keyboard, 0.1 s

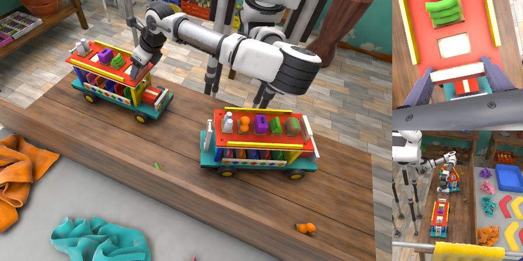R -165 512 609, -41 90 18, 40 0 92, 71. Base. Camera 721, 5 82 57, 100 -6 0

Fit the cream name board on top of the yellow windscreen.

> f1 x10
